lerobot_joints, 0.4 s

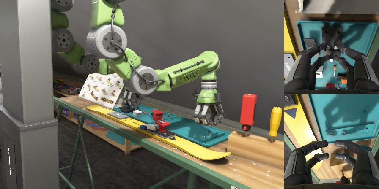R joints 13 -4 37 74 121 136 121, 479 -323 934, -3 -13 -99, 99 -13 -1, 14, tips 18 -15 130, 18 15 130, -18 14 130, -18 -15 130. L joints 3 1 41 55 139 119 -44, 531 223 895, 0 0 -100, 100 -1 0, 25, tips 18 22 147, 18 -19 147, -18 -12 147, -18 13 147. Torso joints 830. Base. Camera -359 -856 1249, 65 73 -20, 75 -66 4
{"right_j1.pos": 12.9, "right_j2.pos": -3.6, "right_j3.pos": 37.0, "right_j4.pos": 73.9, "right_j5.pos": 120.8, "right_j6.pos": 136.1, "right_j7.pos": 120.9, "right_grip.pos": 11, "right_thumb_x.pos": 18.1, "right_thumb_y.pos": -15.0, "right_thumb_z.pos": 130.2, "right_index_x.pos": 18.4, "right_index_y.pos": 14.7, "right_index_z.pos": 130.5, "right_middle_x.pos": -18.4, "right_middle_y.pos": 14.5, "right_middle_z.pos": 130.4, "right_ring_x.pos": -18.4, "right_ring_y.pos": -14.7, "right_ring_z.pos": 130.5, "left_j1.pos": 3.2, "left_j2.pos": 0.9, "left_j3.pos": 40.9, "left_j4.pos": 54.9, "left_j5.pos": 139.4, "left_j6.pos": 119.3, "left_j7.pos": -44.2, "left_grip.pos": 20, "left_thumb_x.pos": 18.5, "left_thumb_y.pos": 21.8, "left_thumb_z.pos": 146.9, "left_index_x.pos": 18.4, "left_index_y.pos": -19.5, "left_index_z.pos": 147.3, "left_middle_x.pos": -18.4, "left_middle_y.pos": -11.8, "left_middle_z.pos": 146.9, "left_ring_x.pos": -18.4, "left_ring_y.pos": 12.9, "left_ring_z.pos": 147.2, "t1.pos": 830.4, "forward.pos": 0.0, "left.pos": 0.0, "turn_left.pos": 0.0}

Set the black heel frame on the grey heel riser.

{"right_j1.pos": 12.9, "right_j2.pos": -3.7, "right_j3.pos": 37.0, "right_j4.pos": 74.0, "right_j5.pos": 120.8, "right_j6.pos": 136.1, "right_j7.pos": 120.9, "right_grip.pos": 11, "right_thumb_x.pos": 18.1, "right_thumb_y.pos": -14.9, "right_thumb_z.pos": 130.2, "right_index_x.pos": 18.4, "right_index_y.pos": 15.1, "right_index_z.pos": 131.0, "right_middle_x.pos": -18.4, "right_middle_y.pos": 14.8, "right_middle_z.pos": 130.9, "right_ring_x.pos": -18.4, "right_ring_y.pos": -14.9, "right_ring_z.pos": 131.0, "left_j1.pos": 3.2, "left_j2.pos": 0.9, "left_j3.pos": 41.0, "left_j4.pos": 54.9, "left_j5.pos": 139.4, "left_j6.pos": 119.3, "left_j7.pos": -44.2, "left_grip.pos": 5, "left_thumb_x.pos": 18.4, "left_thumb_y.pos": 9.8, "left_thumb_z.pos": 142.8, "left_index_x.pos": 18.4, "left_index_y.pos": -2.3, "left_index_z.pos": 140.1, "left_middle_x.pos": -18.4, "left_middle_y.pos": 4.7, "left_middle_z.pos": 139.4, "left_ring_x.pos": -18.4, "left_ring_y.pos": -4.6, "left_ring_z.pos": 139.1, "t1.pos": 830.3, "forward.pos": -0.2, "left.pos": 0.0, "turn_left.pos": 0.0}
